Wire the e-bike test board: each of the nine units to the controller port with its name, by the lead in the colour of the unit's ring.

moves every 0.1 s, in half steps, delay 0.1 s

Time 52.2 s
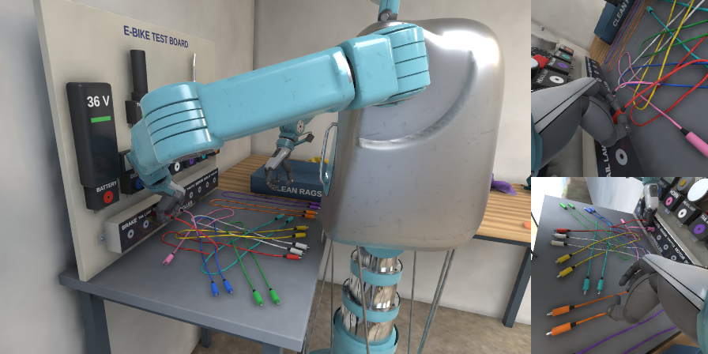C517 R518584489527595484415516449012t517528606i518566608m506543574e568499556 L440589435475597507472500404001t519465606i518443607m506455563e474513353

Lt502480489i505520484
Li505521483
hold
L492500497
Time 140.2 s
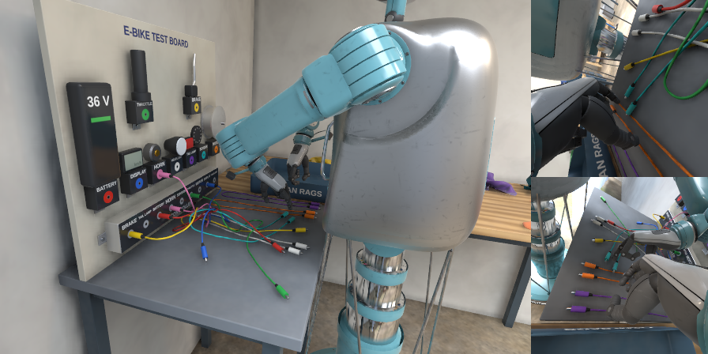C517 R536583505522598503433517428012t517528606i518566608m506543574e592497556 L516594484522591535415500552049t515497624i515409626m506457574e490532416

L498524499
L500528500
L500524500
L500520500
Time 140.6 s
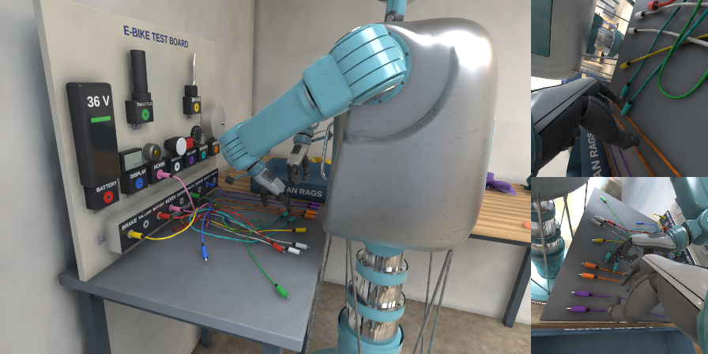C517 R536583505522598503433517428012t517528606i518566608m506543574e592497556 L515599484522591535414501552049t515497624i515409626m506457574e492533417

L500516500
L508510496
L517504490
L522500486
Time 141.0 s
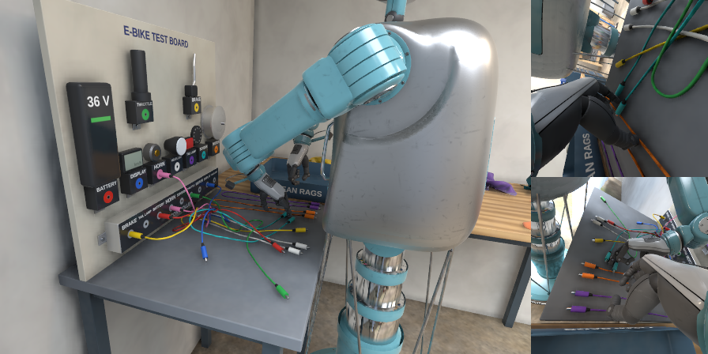C517 R536583505522598503433517428012t517528606i518566608m506543574e592497556 L516602483522591535414500552050t515499624i515409626m506457574e493535416

L522500486t501498500i500501500
L516500491t501493495i500506492
L508500496t501488487i500510485
L504500498t501488484i501511483
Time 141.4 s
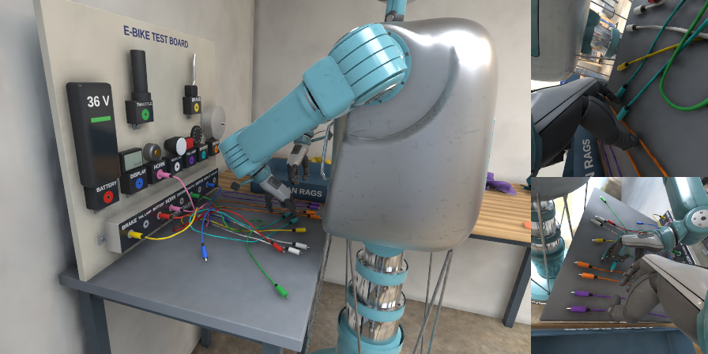C517 R536583505522598503433517428012t517528606i518566608m506543574e592497556 L520601481521591535414500552043t515494622i515415622m506457574e492536413

L504500498t501491487i501509489
L504500498t501489493i501510495
L503502499t501490497i501510499
L501502498t500495499i500505500
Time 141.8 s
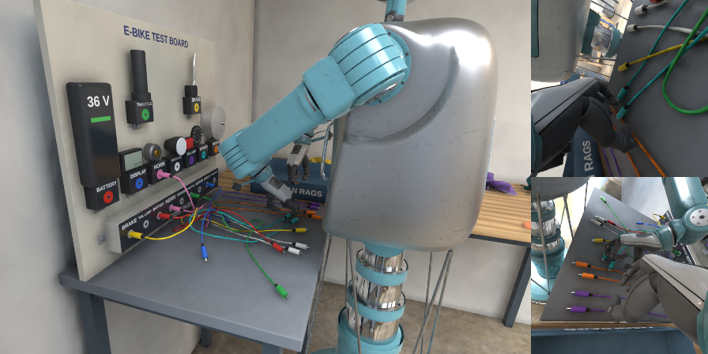C517 R536583505522598503433517428012t517528606i518566608m506543574e592497556 L521602480522591535414500552022t517480607i517428607m506457574e492536412

L500502500t500498500i500505500
L500504500t500501500i500503500
L500504500
L500506500t500497500
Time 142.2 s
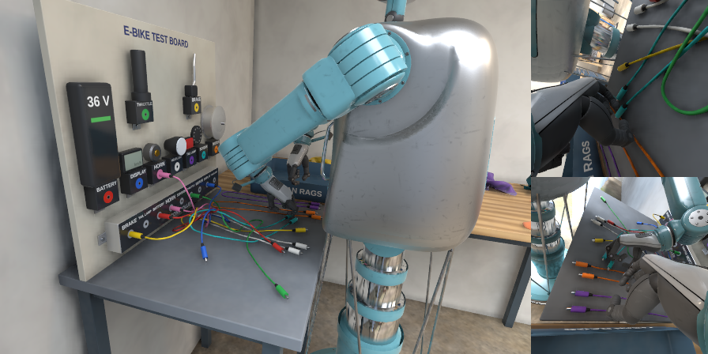C517 R536583505522598503433517428012t517528606i518566608m506543574e592497556 L521602480522591535414500552016t517476606i517434608m506457574e492537413

L500506500
L500510500t500499500i500501500
L500514500t501496498i501505498m500500498
L501516498t501492497i501508498m500500497
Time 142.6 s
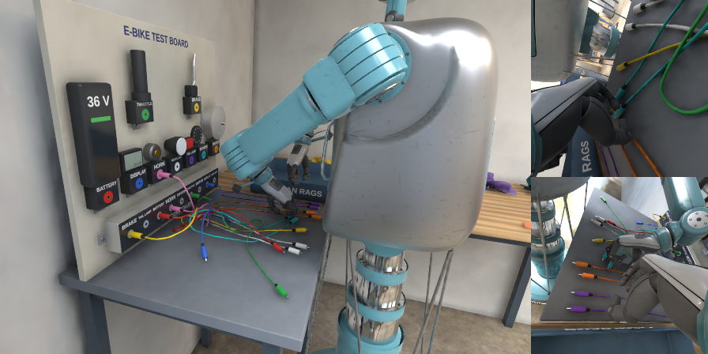C517 R536583505522598503433517428012t517528606i518566608m506543574e592497556 L521603480522591535414501552012t517474606i518436606m506457574e493537413

L498520499t501491497m500500497
L497520498t500501501i499493505m500500502
L495522497t500503502i499495506
Lt500500503i499498507
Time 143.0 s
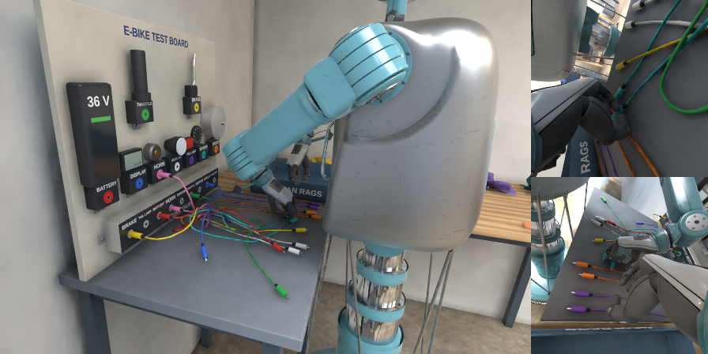C517 R536583505522598503433517428012t517528606i518566608m506543574e592497556 L522604481523591535414501552004t518468605i519442602m506457573e493537414

Lt500497501i499499506
Lt500496500i499499506
Lt500495500i499499506
Lt500496500
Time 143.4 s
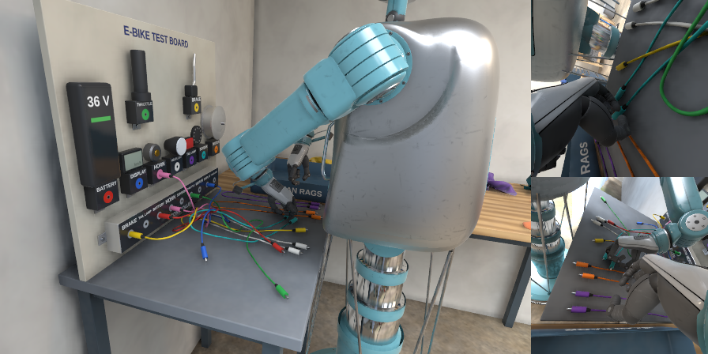C517 R536583505522598503433517428012t517528606i518566608m506543574e592497556 L522604480523591535415502552001t518466606i519443602m506457574e493537413

Lt500497500
Lt500497500i499499506
Lt500497500i499499506
Lt500496500
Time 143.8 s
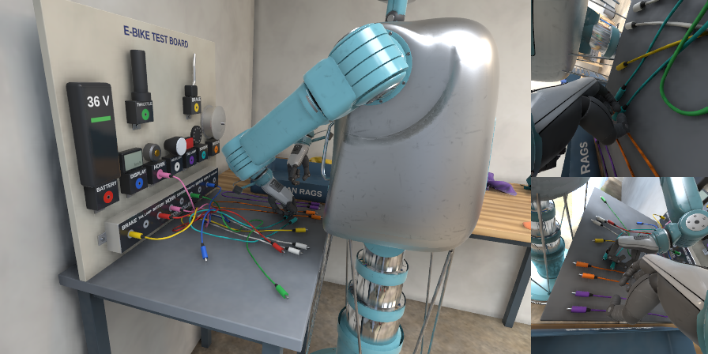C517 R536583505522598503433517428012t517528606i518566608m506543574e592497556 L522604480523591535415501552000t518462607i520446602m506457574e493537413

Lt500496500i499499506
Lt500496500
Lt500496499i499499505
L501504503i500501504
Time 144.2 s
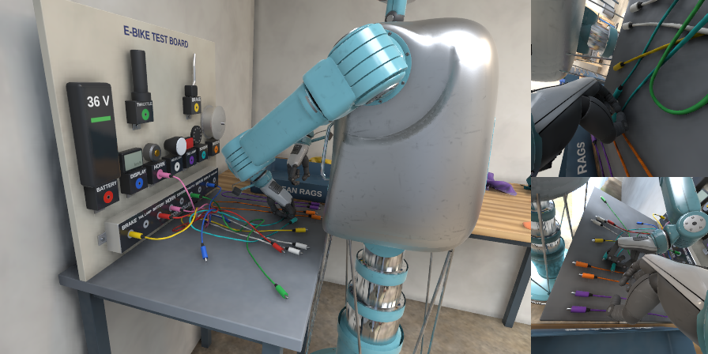C517 R536583505522598503433517428012t517528606i518566608m506543574e592497556 L521605480522591535414501552000t518459607i519447605m506457574e494538413

L502496501t500495499
L500492500t500494499i500502502
L500488500i500504500e488492497
L500480500
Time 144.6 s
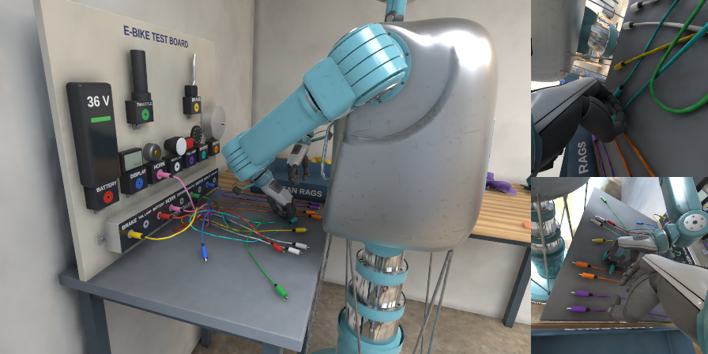C517 R536583505522598503433517428012t517528606i518566608m506543574e592497556 L521604480522591535414500552000t517458609i519447608m506457574e492537413

L500476500t501495497i501505498
L500484500t502491494i501505497m500500499
Lt503483488i503512491m500500497
Lt501497497i500502499
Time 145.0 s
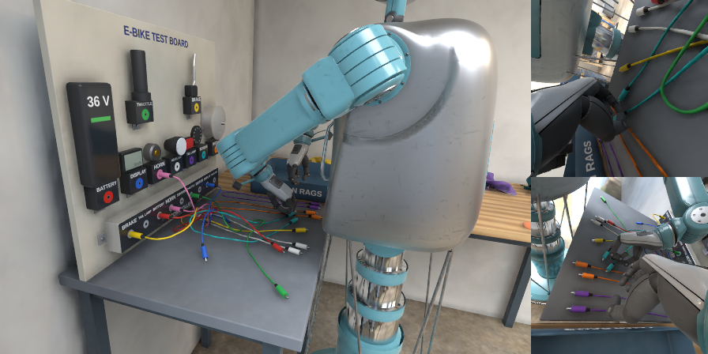C517 R536583505522598503433517428012t517528606i518566608m506543574e593497556 L521600480522591535414500552000t517458609i519448608m506457574e491536412

Lt501496496i501504498m500500497
Lt501497497i501503498m500500497
Lt501497497i501502498m500500497
Lt501498497i501501499m500500497
Li500501499
L507496504499506502500t500500498i499499500
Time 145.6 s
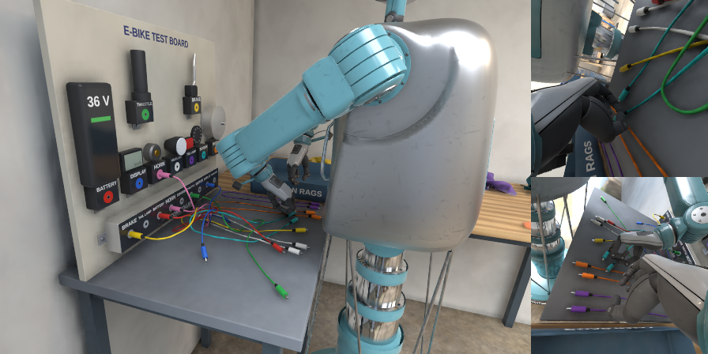C517 R536583505522598503433517428012t517528606i518566608m506543574e592497556 L521600480522591535414500552000t517459607i520448607m507456568e491536412

L515490510497512505500t500507500i499492501m500500503e506482526
L521486512496516507500t500513501i498486501m500500506e511478534
L521486512497516508500t500513500i498486500e515480535
L521486512497516508500i499492500m500500504e519484532
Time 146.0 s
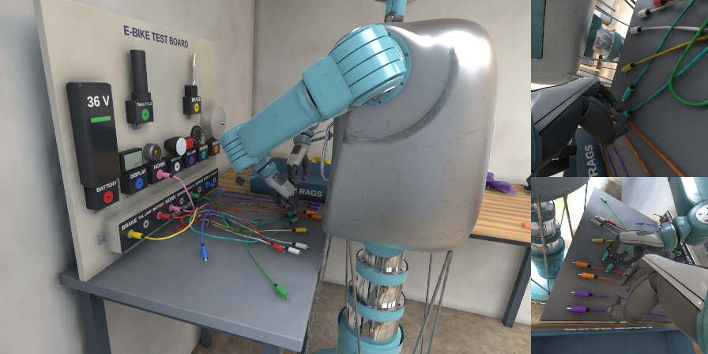C517 R536583505522598503433517428012t517528606i518566608m506543574e592497556 L525598482521593531420498560008t517470607i518435608m507457572e493532418

L521486512496516507500e521484533
L516490508497512505500t500501500
hold
Li500501500
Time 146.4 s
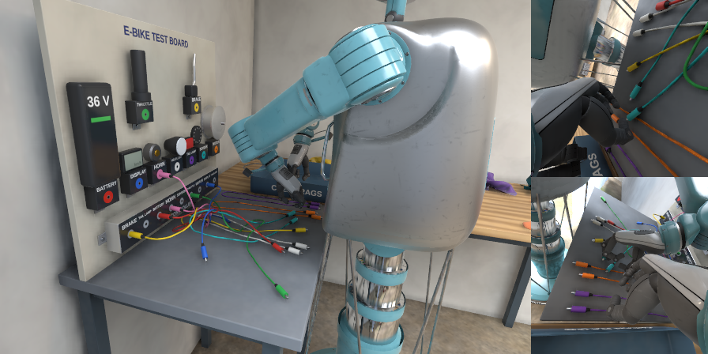C517 R536583505522598503433517428012t517528606i518566608m506543574e592497556 L528596484520594527426497567013t517473606i518433608m507457574e496530423

Lt500499500
hold
L497510498504500498500
L492524494512500493500
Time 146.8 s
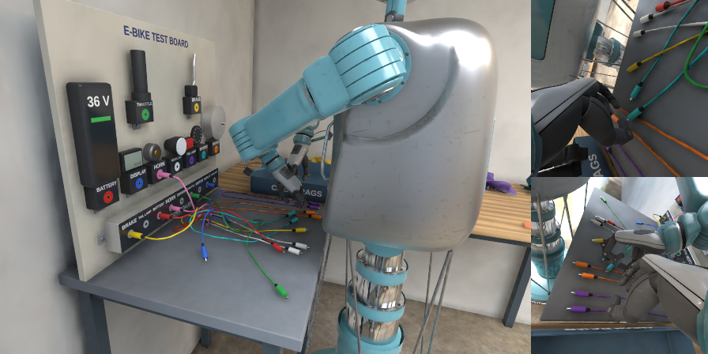C517 R536583505522598503433517428012t517528606i518566608m506543574e592497556 L528596484520594528426497567012t517473606i518434608m507457574e496530423

L490536490516500491500
L490540490514500493500
L492536494509500494500
L496526499
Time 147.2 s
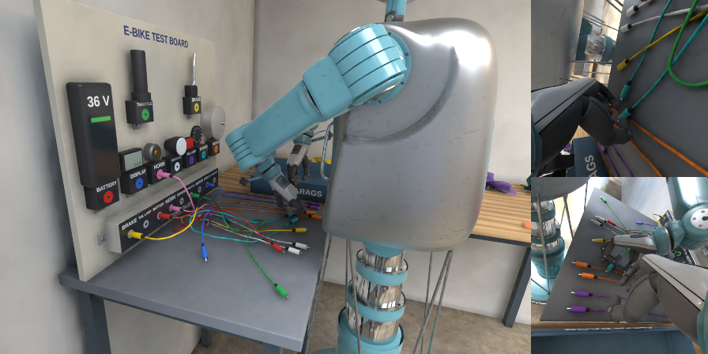C517 R536583505522598503433517428012t517528606i518566608m506543574e592497556 L526603482525590536425494566012t517472606i518434608m507457574e495535418

L500516500
L501512496i500501500
Lt500496500i500504500
L498510496
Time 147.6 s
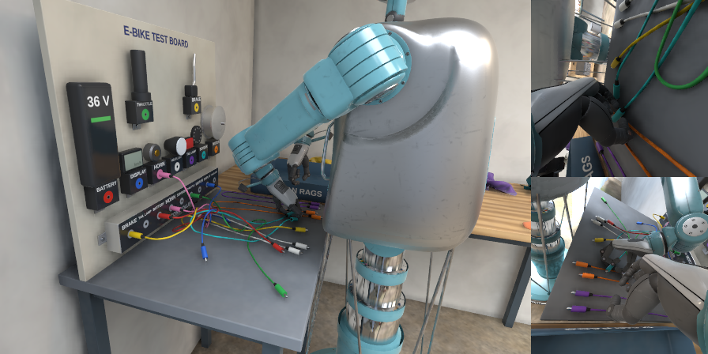C517 R536583505522598503433517428012t517528606i518566608m506543574e592497556 L527605483527589537425495566010t517472606i518435607m507457574e496536418

Lt500496500i500504501
Lt500497500i500504501
L495510497503500502500i500505500
Lt501498500i501505500
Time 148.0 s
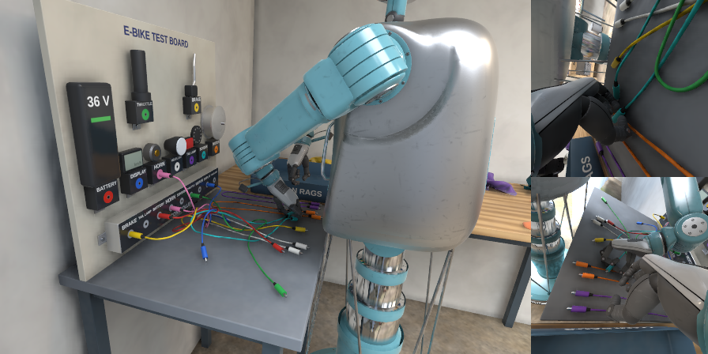C517 R536583505522598503433517428012t517528606i518566608m506543574e592497556 L527605483527589537425496566005t517467607i518438608m507457574e496536418

Lt501498500i501505500
Lt500501499i500501500
Lt501491495i502509495m500500498
Lt502482489i504516489m500500497
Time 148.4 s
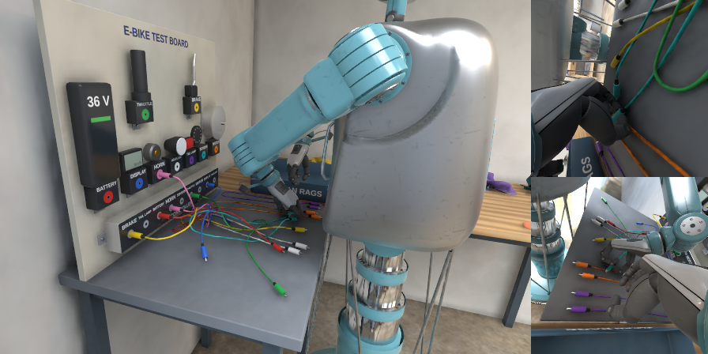C517 R536583505522598503433517428012t517528606i518566608m506543574e592497556 L527605482527589538425495566003t518467606i518441608m507457574e496536418

L497506498t503478486i505520486m500500497
Lt502481489m500500497
L497500498499500502500t502481490i504521487m500500497
L497494498m500500497
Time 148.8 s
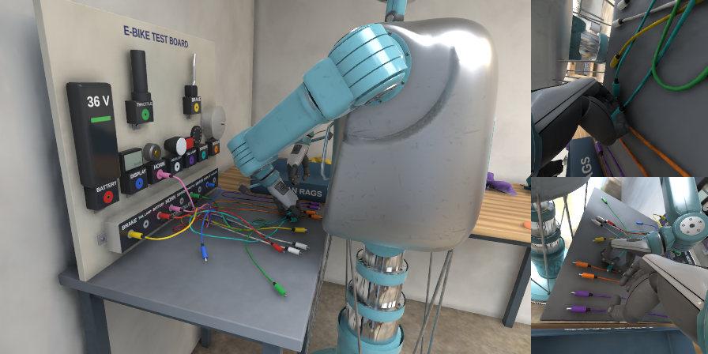C517 R536583505522598503433517428012t517528606i518566608m506543574e592497556 L527606482526589538425494566000t518463604i519442606m507457570e496536417

L498490499i505521486m500500497
L500484500t502483490i504519486m500500497
L501480498t502487493i503516489m500500497
L501476498t502491495i503513492m500500497
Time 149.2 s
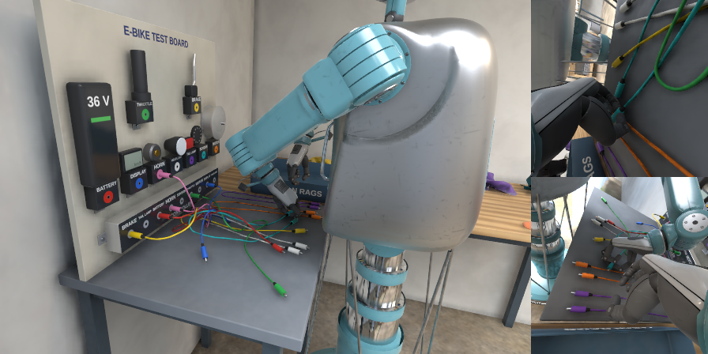C517 R536583505522598503433517428012t517528606i518566608m506543574e592497556 L526603482526589537425494566000t517463605i518442608m507457566e494535416

L501482498t501493497i502510494m500500497
hold
Lm500499498
hold
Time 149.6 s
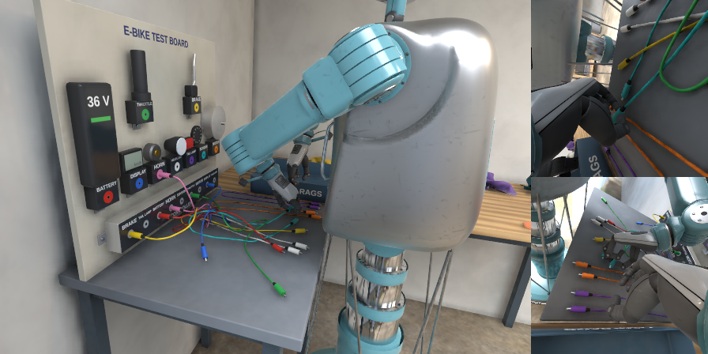C517 R536583505522598503433517428012t517528606i518566608m506543574e592497556 L526600482526589538425494566000t518464605i518443608m507456563e493535416

hold
L491486499500494500500
L482466495500484500500
L468452490500474500500e453484459
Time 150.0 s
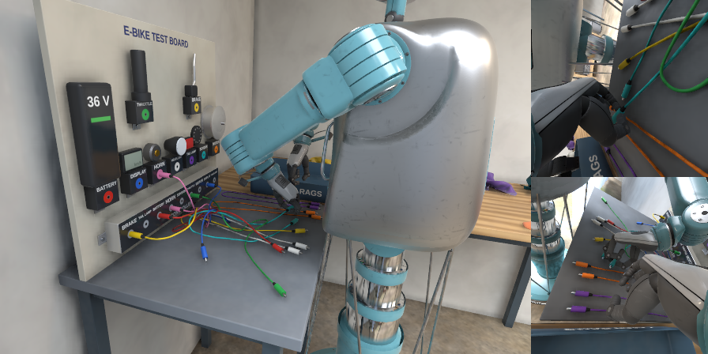C517 R536583505522598503433517428012t517528606i518566608m506543574e592497556 L525598482525589538423494563000t518465605i518443608m507456562e490534413

L460450487498466499500e450482449
L457454485498462499500t501491496i502511493m500499500e456486444
L455462484499462497500t501492496i502510493e464490442
L455472484499462497500
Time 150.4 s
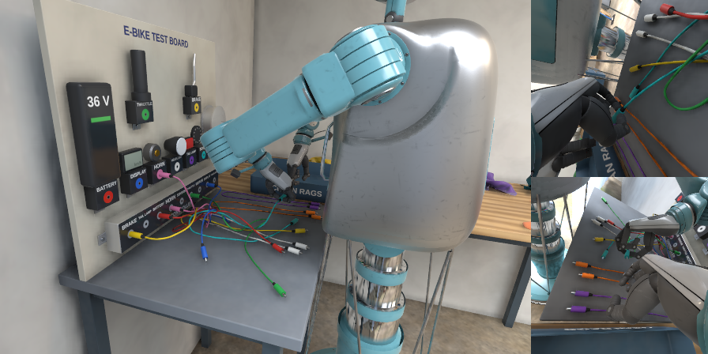C517 R536583505522598503433517428012t517528606i518566608m506543574e592497556 L516588479514589543409494542001t518465605i518443608m507455562e481531402

L455478484498462499500t501492497
L457484485498462499500
L457488485499462497500
L458492484501462498500
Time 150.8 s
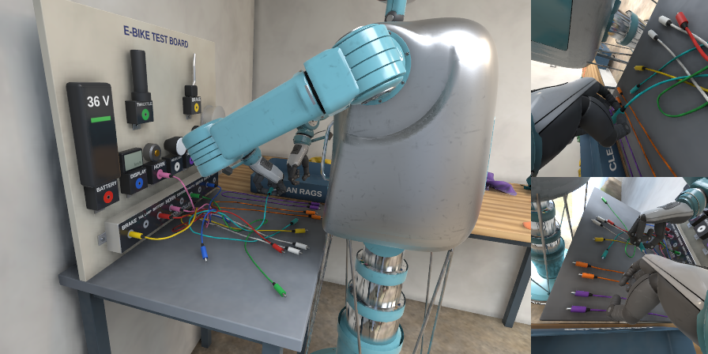C517 R536583505522598503433517428012t517528606i518566608m506543574e592497556 L507584476503590544401496515001t518465605i518443607m507455562e476530390

L456492482500462500500
L455494484498462499500
L457494485498462499500
L457496485500462500500
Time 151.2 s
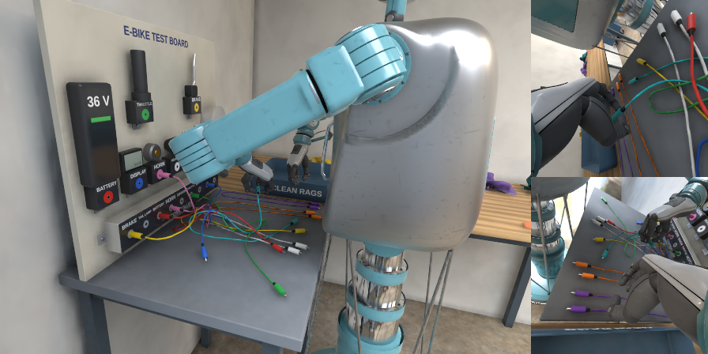C517 R536583505522598503433517428012t517528606i518566608m506543574e592497556 L497582472491590543401497487001t518465606i518443607m507455562e474530380

L455494484501462498500e490490457
L456494482501462498500
L456494482500462500500
L458494484500462500500
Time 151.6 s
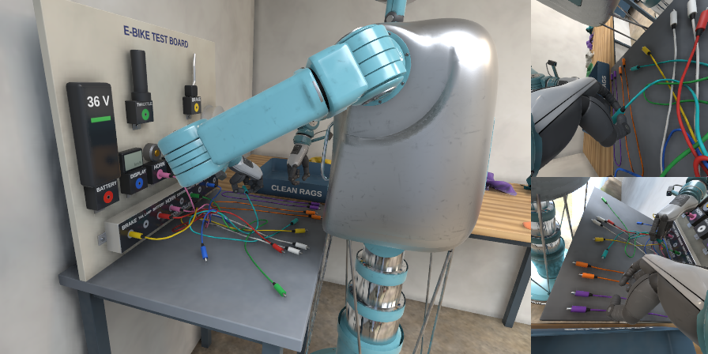C517 R536583505522598503433517428012t517528606i518566608m506543574e592497556 L486581468479590538410497456001t518465606i518443607m507455562e473528371

L457494485499462497500
L455494484499462497500
L455494484501462498500
L456494482500462500500
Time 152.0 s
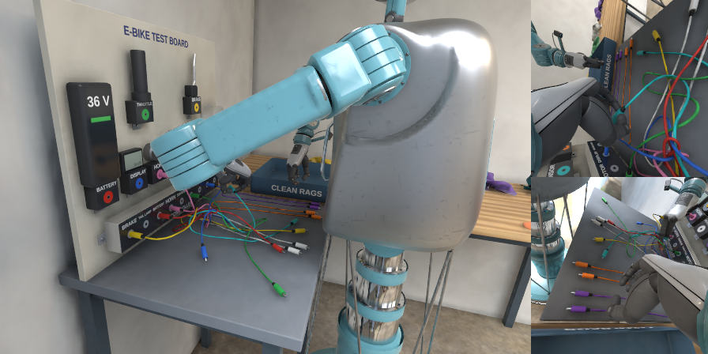C517 R536583505522598503433517428012t517528606i518566608m506543574e592497556 L477580465471590532424498435001t518465606i519443607m507455562e473527365

L458494484500462500500
L457494485501462498500
L455496484501462498500
L452502485499462497500
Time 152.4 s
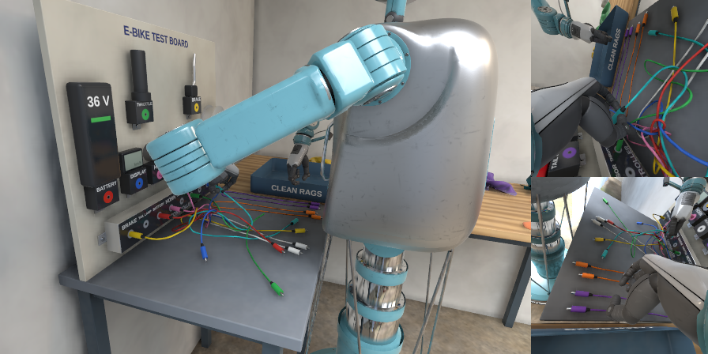C517 R536583505522598503433517428012t517528606i518566608m506543574e592497556 L468578461464591523445499417001t518465606i519443607m507455562e474527360

L449510487498462496500
L447526493497468493500
L450542500496476488500
L458548505497486486500
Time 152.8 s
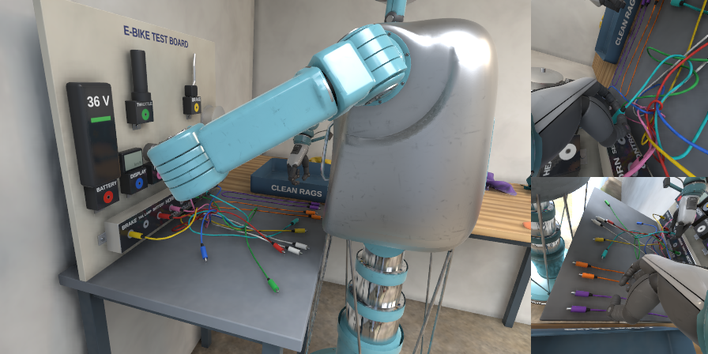C517 R536583505522598503433517428012t517528606i518566608m506543574e592497556 L457582458464592512467500405001t518465606i519443607m507455562e475529361

L473542508496496488500i502511493
L487526505497500493500i502510493
L493510503t500492497
hold
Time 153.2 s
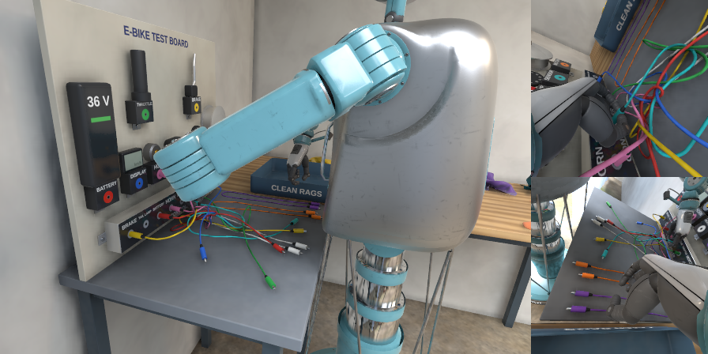C517 R536583505522598503433517428012t517528606i518566608m506543574e592497556 L452590460470595509471500404001t518465606i518443607m507455562e475530365

hold
L497500501
L493500503501500503500
L489502505
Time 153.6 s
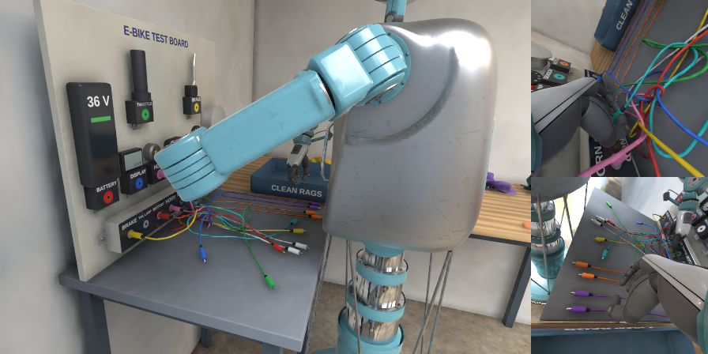C517 R536583505522598503433517428012t517528606i518566608m506543574e592497556 L451590460470595509471500404001t518465606i519443607m507455562e475530365

L491502503
L491500503
L491500503
L492500502
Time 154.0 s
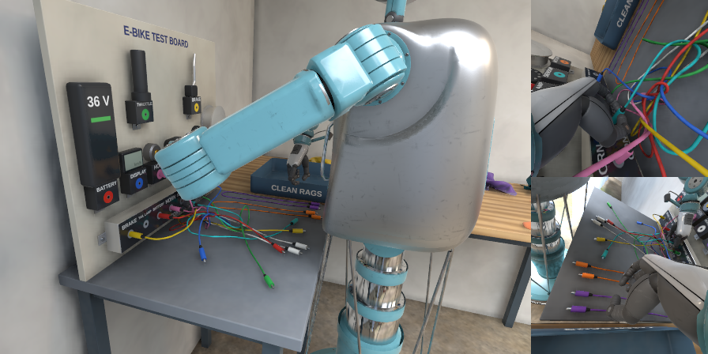C517 R536583505522598503433517428012t517528606i518566608m506543574e592497556 L449590461469595509471500404001t518465606i519443607m507455562e474530367

L492500502t500490496i502511493
L492498502t500492496i502510493
L490496500
L490496500t501489496i503512492
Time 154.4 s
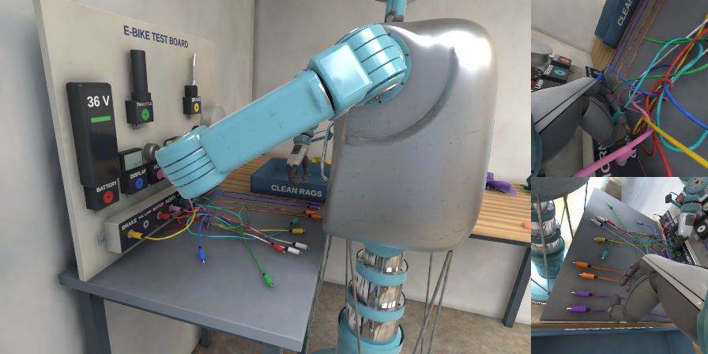C517 R536583505522598503433517428012t517528606i518566608m506543574e592497556 L448590461470595509471500404001t518465606i518443607m507455562e474530367

L490496500t501487494i503514490
Lt501484493i504516489
Lt501483491i504518487
Lt502481490i505520485
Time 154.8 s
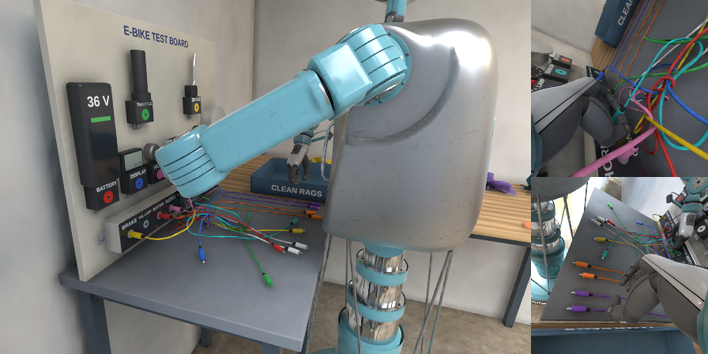C517 R536583505522598503433517428012t517528606i518566608m506543574e593497556 L447589461469595509471500404001t518464605i519443607m507455562e474530368

Lt502480489i505521484
Li505521483
L493498500
L490498500
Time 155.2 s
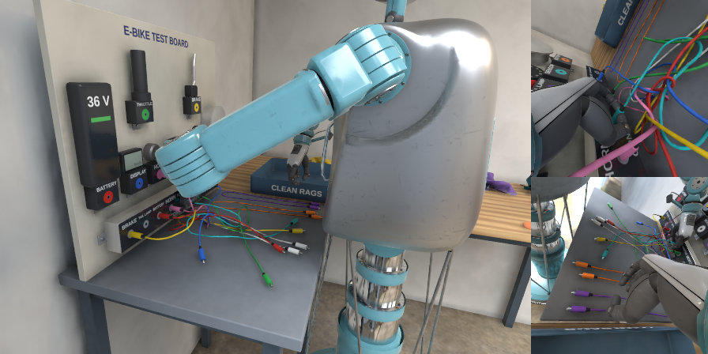C517 R536583505522598503433517428012t517528606i518566608m506543574e592497556 L447589461469595509471500404000t518464605i519443607m507455562e474530368

L487498501
L484498502
L478496500
L474494499
